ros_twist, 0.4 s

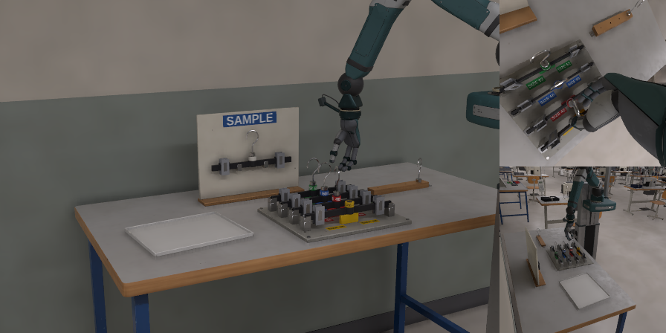R 345 -385 178, 58 16 -80, -77 -21 -60, 35, tips 15 22 125, 21 72 126, 4 72 126. Base. Camera 1333 1128 593, -41 -88 -23, -91 42 -1

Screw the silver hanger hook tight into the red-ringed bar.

twist: {linear: {x: 0.008, y: -0.010, z: 0.027}, angular: {x: 0.01, y: 0.00, z: 2.12}}
gripper: {position: 0.036}
thumb: {thumb_x: 0.000, thumb_y: 0.000, thumb_z: 0.000}
index: {index_x: 0.000, index_y: 0.000, index_z: 0.000}
middle: {middle_x: 0.000, middle_y: 0.000, middle_z: 0.000}
cmd_vel: {linear: {x: 0.000, y: 0.000}, angular: {z: 0.000}}
